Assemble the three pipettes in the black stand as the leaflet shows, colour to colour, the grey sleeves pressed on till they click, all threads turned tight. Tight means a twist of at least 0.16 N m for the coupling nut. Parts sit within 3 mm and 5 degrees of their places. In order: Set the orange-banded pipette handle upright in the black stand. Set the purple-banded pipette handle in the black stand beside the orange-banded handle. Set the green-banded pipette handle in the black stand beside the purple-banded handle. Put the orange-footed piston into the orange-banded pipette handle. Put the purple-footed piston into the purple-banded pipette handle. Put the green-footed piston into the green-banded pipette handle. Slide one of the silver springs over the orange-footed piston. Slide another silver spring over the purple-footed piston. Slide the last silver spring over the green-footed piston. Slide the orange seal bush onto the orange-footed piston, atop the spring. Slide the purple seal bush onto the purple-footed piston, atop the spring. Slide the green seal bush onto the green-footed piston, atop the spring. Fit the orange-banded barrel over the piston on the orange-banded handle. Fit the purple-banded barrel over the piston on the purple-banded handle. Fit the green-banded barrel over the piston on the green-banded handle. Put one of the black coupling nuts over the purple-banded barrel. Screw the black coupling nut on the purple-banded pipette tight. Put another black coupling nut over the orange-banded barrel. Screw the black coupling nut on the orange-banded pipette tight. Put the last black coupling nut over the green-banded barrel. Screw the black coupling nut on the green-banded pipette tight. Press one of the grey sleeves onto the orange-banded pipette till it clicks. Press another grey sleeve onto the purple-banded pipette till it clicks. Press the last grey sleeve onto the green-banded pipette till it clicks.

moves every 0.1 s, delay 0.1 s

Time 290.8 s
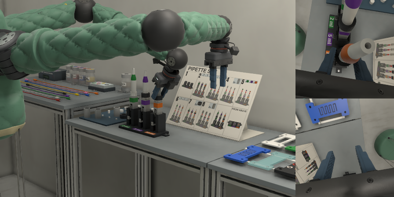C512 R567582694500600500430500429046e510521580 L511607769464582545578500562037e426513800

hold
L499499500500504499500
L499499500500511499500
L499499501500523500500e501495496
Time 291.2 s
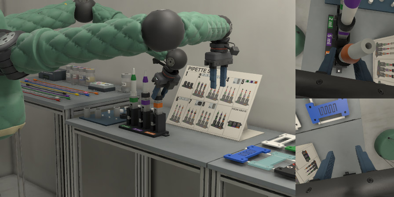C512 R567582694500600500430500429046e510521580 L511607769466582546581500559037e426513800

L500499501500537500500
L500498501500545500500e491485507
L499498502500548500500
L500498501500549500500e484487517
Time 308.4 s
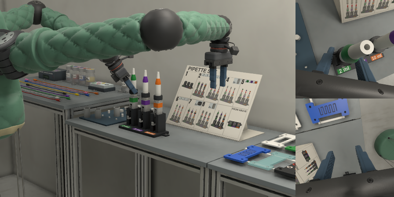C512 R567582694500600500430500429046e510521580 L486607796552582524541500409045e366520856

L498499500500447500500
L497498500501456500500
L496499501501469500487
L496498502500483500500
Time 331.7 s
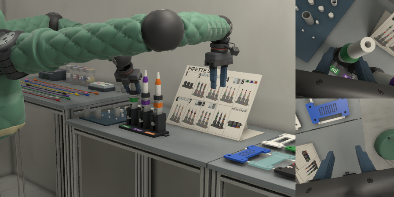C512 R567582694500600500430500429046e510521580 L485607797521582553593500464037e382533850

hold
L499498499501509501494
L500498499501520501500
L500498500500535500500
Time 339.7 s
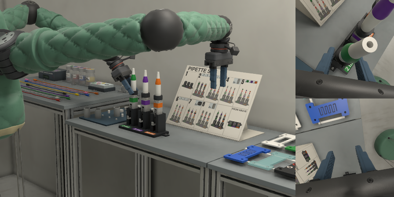C512 R567582694500600500430500429046e510521580 L486608795555582481467500406044e350519861

L499498500500489500500
L499499500501479500500
L498499500500470501500e513527501
L499499501500463500500e518537501
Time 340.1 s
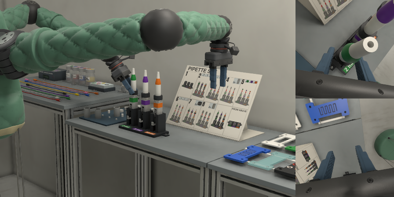C512 R567582694500600500430500429046e510521580 L486608795557582490482500402044e352519861

L498500503500457500500
L499498502501453500500
L498499501500450500500
L497499501500448500500
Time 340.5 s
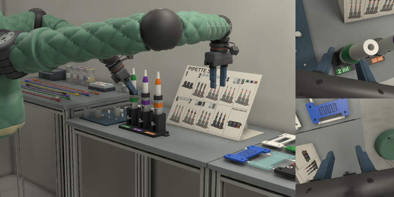C512 R567582694500600500430500429046e510521580 L486608796552582523540500408044e362528859

L497499501501450500500
L497498501501460500500
L497498501501474500484
L496498501500487500500
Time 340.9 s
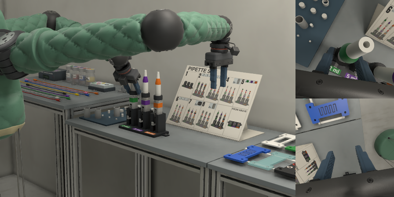C512 R567583694500600500430500429046e510521580 L486608796527582551588500453044e379531851

L497499500
hold
L499499499500504500500
L499499499500513500500e494496503
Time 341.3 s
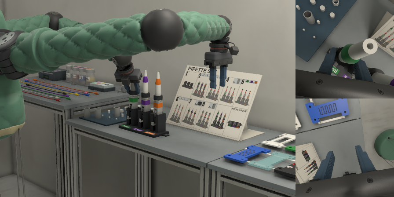C512 R567582694500600500430500429046e510521580 L485608797521582553593500463036e382532850

L499499500500525500500
L499500499500540501500
L499500499500549501500
L499500499500552500500
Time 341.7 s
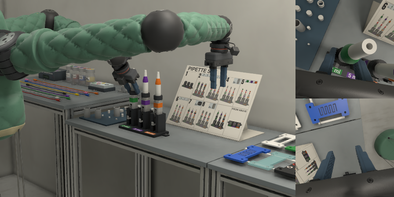C512 R567582694500600500430500429046e510522580 L486608796538582544575500434036e374529854

L499500499500551500500e460500517
L499500498500548501500
L499500498500545501500e480479504
L499499499500539500500e491473498
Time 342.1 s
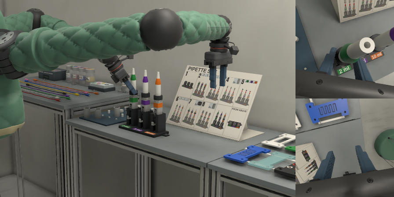C512 R567582694500600500430500429046e510521580 L486608795557582508514500401036e355528861

L499499499500532499500
L498499500501522499500
hold
L496499501
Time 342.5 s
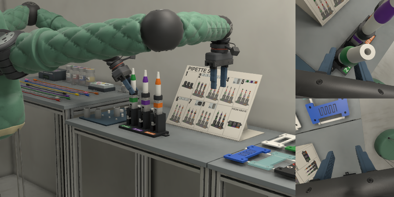C512 R567583694500600500430500429046e510521580 L487608795555582483470500405038e351521862

hold
L496499501501502501500
L496499501501500501500
L496499502501498501500e508498497
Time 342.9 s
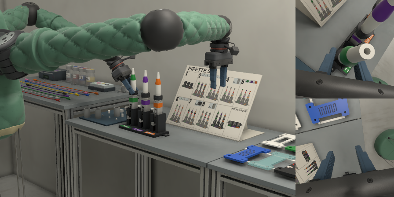C512 R567582694500600500430500429046e510521580 L487608795555581482468500405037e350521862

L496499502500496501500e508498497
L497499502500494501510
L497499501501495501509
hold
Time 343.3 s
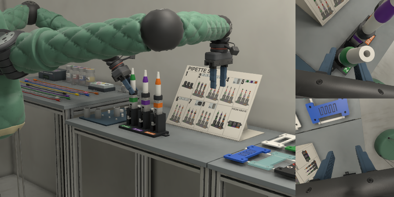C512 R567582694500600500430500429046e510521580 L486608795556581484474500404045e351519861

L497496500
L494490501
L488480504500499500500
L480470508500497501500
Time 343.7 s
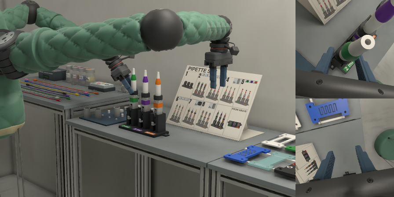C512 R567583694500600500430500429046e510521580 L485605795555582486475500403046e348517862

L471468512501494504500
L465472517501490506500e477479500
L465485520501487508500e482482499
L468498521501485510496
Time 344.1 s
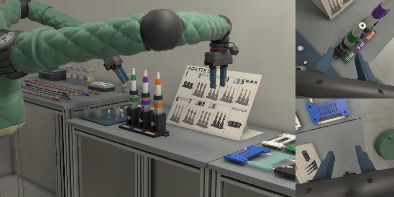C512 R567582694500600500430500429046e510521580 L475595800553585491484500401046e339510862

L473511520501485511500
L476517520500485510500
L478521520500485510500
L479523519499485510500e506503500
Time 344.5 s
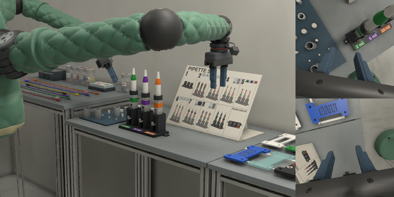C512 R567583694500600500430500429046e510521580 L462599810539592503508500400042e333508863

L479525517499485510500
L480525517498485509500
L480526518497484509500
L480526518497484509500
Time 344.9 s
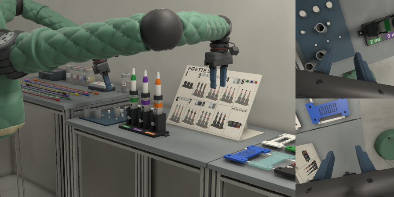C512 R567582694500600500430500429046e510521580 L455608816526596507527500404042e333509863

L480526517497485509500e509512501
L480527518496485509500e506512502
L480526518495485509500e504515503
L481525517495485508500e504516503
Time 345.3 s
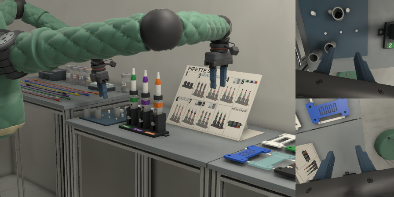C512 R567582694500600500430500429046e510521580 L447620824512599506549500413042e333513864

L483522515496487507500
L487516511497490505500
L493508506498495503500
L496503502499498501500
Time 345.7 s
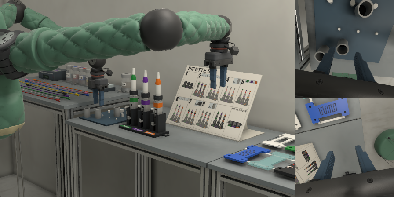C512 R567582694500600500430500429046e510521580 L441629830501600501564500423042e332518865

hold
hold
L499499500
L499503500
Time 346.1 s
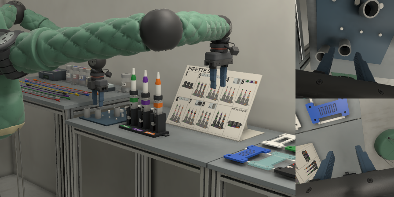C512 R567582694500600500430500429046e510521580 L440630830500600500565500424042e331519866

L498508500e506517502
L498514500e504527504
L498518500e506525503
L498517499
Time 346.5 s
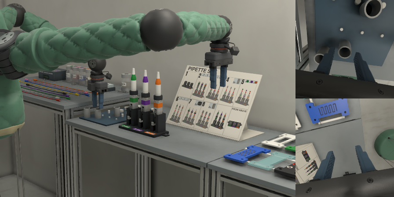C512 R567582694500600500430500429046e510521580 L440635830500600500565500424042e331526867

L499511499
hold
hold
L498499500500500500460
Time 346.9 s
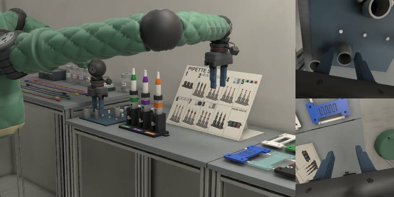C512 R567582694500600500430500429046e510522580 L440640830500600500565500424042e332528867

L498499500500500500460
L499499500500500500460
L499499500500500500461
hold
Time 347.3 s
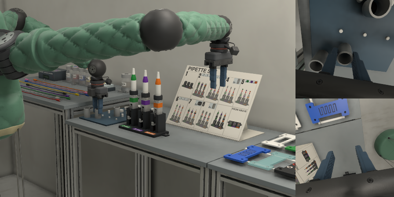C512 R567582694500600500430500429046e510522580 L440640830500600500565500424030e332528867

hold
L498498500
L498492500
L499484500
L499470500
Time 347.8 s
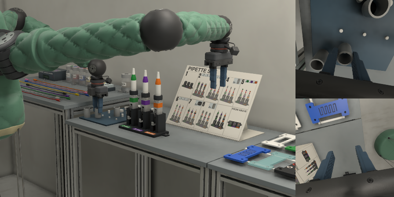C512 R567582694500600500430500429046e510522580 L440637830500600500565500424030e331527867

L499458500e496483498
L499448500e494477497
L499446499e494479497
L499445499e496479496
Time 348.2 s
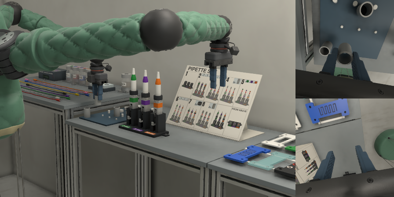C512 R567582694500600500430500429046e510522580 L440620830500600500565500424030e327520866

L501444498e499478495
L506444494e504478494
L510448490e511479493
L517451484e521479491
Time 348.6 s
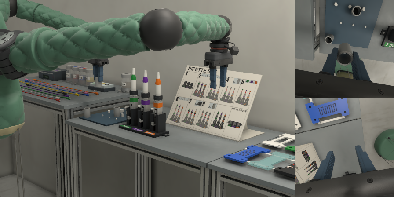C512 R567582694500600500430500429046e510521580 L442597828500600500565500424030e324510864

L522456479e529480490
L528462474e537482488
L532468471e541484487
L536475467e548489485
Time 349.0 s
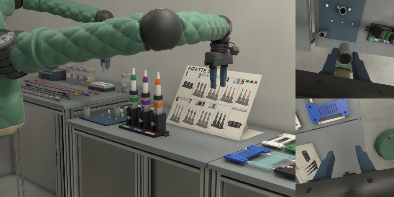C512 R567582694500600500430500429046e510521580 L453580819500600500565501424030e333501860

L536481467e549492484
L538484465e552492481
L538485465e551492479
L538485464e551494477
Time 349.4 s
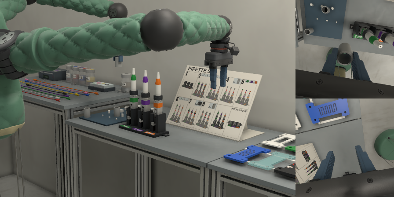C512 R567582694500600500430500429046e510521580 L469572805499600500565501424030e351495853

L538485465e549496476
L537485466e548498475
L538484465e549499472
L538485465e548500470
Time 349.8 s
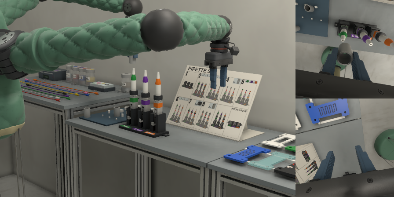C512 R567582694500600500430500429046e510521580 L486566790499600500565501424030e370491844

L538486465e548501468
L538486466e547503467
L537490466e546506466
L531505471e541512471
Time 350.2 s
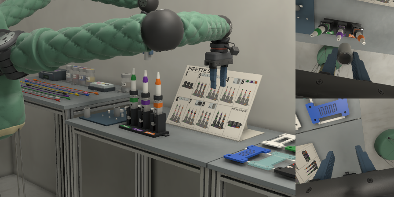C512 R567582694500600500430500429046e510521580 L505561774499600500565501424030e391489828

L523520478e535518479
L512523489e524519489
L503518496e515516495
L498508500
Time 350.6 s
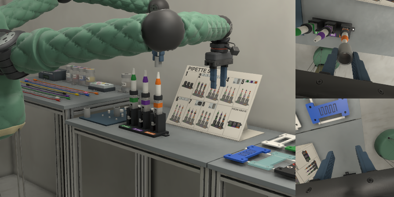C512 R567583694500600500430500429046e510521580 L512569768499600500565501424030e399493824

hold
hold
hold
L499505501
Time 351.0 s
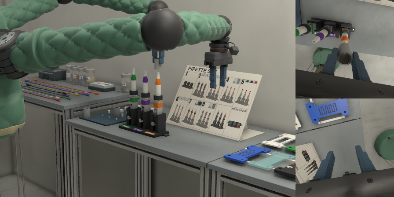C512 R567582694500600500430500429046e510521580 L512570767500600500565500424030e400493824

L499514502
L498524502
L498529501e512519498
L498532500e512519497
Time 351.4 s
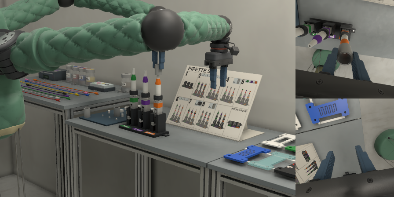C512 R567582694500600500430500429046e510521580 L512578768499600500565500424030e400497825

L498532500e513523498
L498534500e513525499
L499530500e513522497
L498526500e512520497
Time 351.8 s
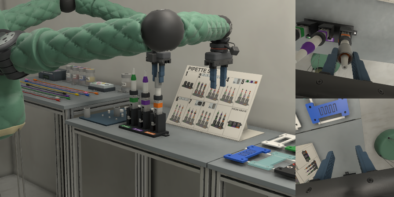C512 R567582694500600500430500429046e510521580 L512592768500600500565500424030e403503826

L498519500e510517497
L498514500
L498511499
L498511500
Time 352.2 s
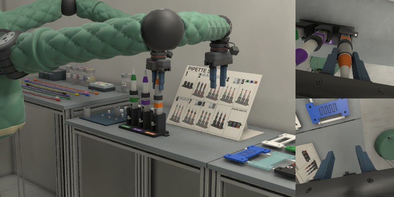C512 R567582694500600500430500429046e510521580 L512599768500600500565500424030e404507826

L498511500500500500500
L499511501
L499510501
L498504500
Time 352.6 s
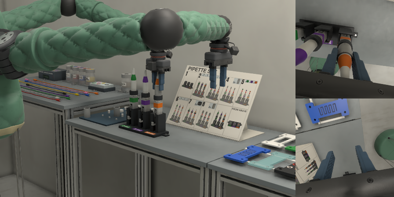C512 R567582694500600500430500429046e510521580 L513599768500600500565500424030e405508826

L497498500
L497492500
L497487500e504499495
L497488499
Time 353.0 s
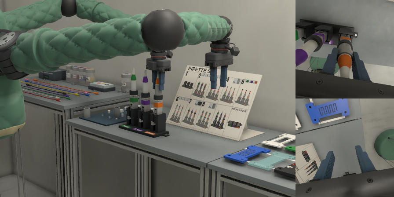C512 R567583694500600500430500429046e510521580 L513597768500600500565500424030e404506826

L497493499
hold
hold
hold
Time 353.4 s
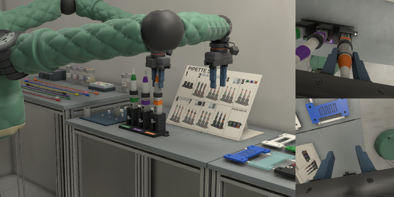C512 R567582694500600500430500429046e510521580 L512596768500600500565500424030e404505826

L499501500
L498504500
L498506500
L498506500500500500512
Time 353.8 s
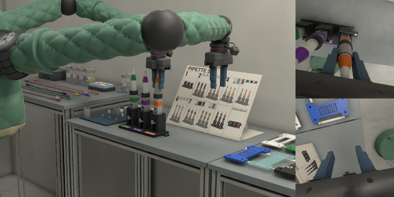C512 R567582694500600500430500429046e510521580 L512598768500600500565500424030e404506826

L498504500
hold
hold
L499497500
L499491500
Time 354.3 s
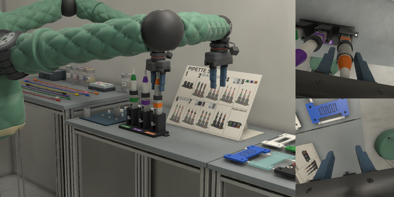C512 R567582694500600500430500429046e510521580 L512599768500600500565500424042e404508826

L498483500e504498495
L498468500e502490494
L498455500e499485494
L498445500e498482493
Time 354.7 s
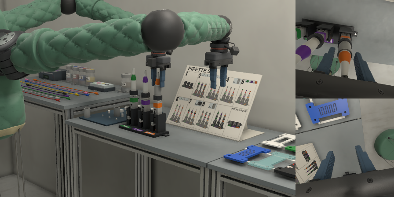C512 R567582694500600500430500429046e510521580 L512593768500600500565500424042e403504826

L496443502e497483494
L492442506500499500500e492481497
L484447512500498500500e486482503
L472463521500497500500e477487513
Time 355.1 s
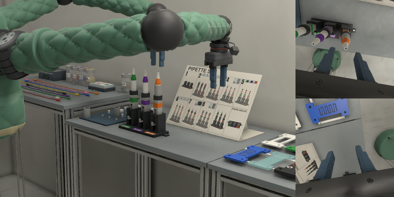C512 R567582694500600500430500429046e510521580 L510567769500600500566500425042e395491826

L462480530500496500500e470493522
L456500534500496500500e468502527
L456514533500496500500e469508527
L458524532500496501500e472513525
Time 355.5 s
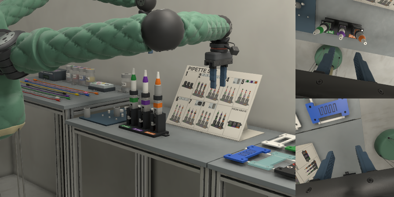C512 R567582694500600500430500429046e510521580 L497561779501600501569500428042e383487834

L460526531500496501500e472515525
L460527531500496500500e471516524
L459526531500496500500e470516523
L458527531500496500500e469517522
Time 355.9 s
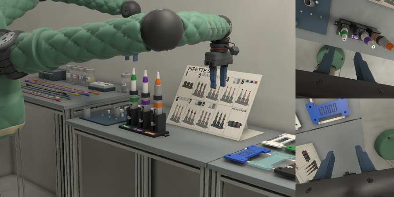C512 R567582694500600500430500429046e510521580 L481572792500600501573500432042e367491845

L459526531500496500500e470517520
L460526531500495500500e470516518
L460526531500495501500e469518518
L460526531500496500500e467519517
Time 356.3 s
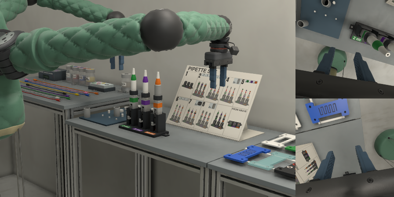C512 R567582694500600500430500429046e510521580 L461585807500600500578500438042e346498856

L460526530500496500500e467519515
L459526531500496500500e465519514
L460526531500496500500e467519512
L461529531500496500500e467521511
